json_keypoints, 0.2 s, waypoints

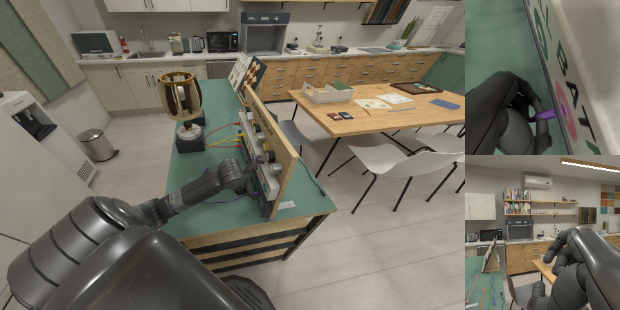R 382 -329 454, 38 79 -49, 78 1 62, 15, tips 17 25 107, 17 68 108, 6 43 75, -10 40 66, -22 39 60. L 383 173 56, 8 -57 -82, -59 -69 42, 0, tips 16 -37 105, 18 -57 108, 6 -45 62, -10 -44 56, -22 -42 51. Base. Head 35 44. Camera 57 50 609, 59 41 -69, 57 -82 0
{"right": {"points": [336.5, -423.8, 512.6, 367.8, -329.5, 443.0, 395.6, -329.2, 465.0], "thumb": [17.2, 25.4, 106.5], "index": [17.2, 68.5, 107.6], "middle": [6.4, 43.4, 74.7], "ring": [-9.8, 40.2, 66.2], "little": [-21.7, 39.0, 59.8]}, "left": {"points": [374.1, 241.5, 154.3, 377.4, 166.1, 60.5, 389.2, 179.8, 52.0], "thumb": [16.1, -36.5, 105.4], "index": [18.3, -57.4, 108.1], "middle": [6.4, -45.4, 62.3], "ring": [-10.2, -43.5, 55.8], "little": [-21.9, -41.6, 50.6]}, "base": [0.0, 0.0, 0.000], "head": [0.608, 0.761]}

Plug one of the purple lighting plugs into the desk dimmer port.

{"right": {"points": [337.7, -425.5, 512.5, 369.0, -331.2, 443.0, 396.7, -330.8, 464.9], "thumb": [17.3, 25.4, 106.5], "index": [17.2, 68.6, 107.7], "middle": [6.2, 43.6, 75.2], "ring": [-9.9, 40.3, 66.7], "little": [-21.3, 39.0, 58.0]}, "left": {"points": [373.7, 241.9, 156.0, 377.2, 166.2, 62.4, 389.3, 179.7, 54.1], "thumb": [21.3, -58.7, 89.6], "index": [24.2, -35.7, 91.9], "middle": [6.4, -45.4, 62.4], "ring": [-10.3, -43.6, 55.7], "little": [-22.1, -42.5, 50.7]}, "base": [-0.1, 0.1, 0.000], "head": [0.591, 0.745]}
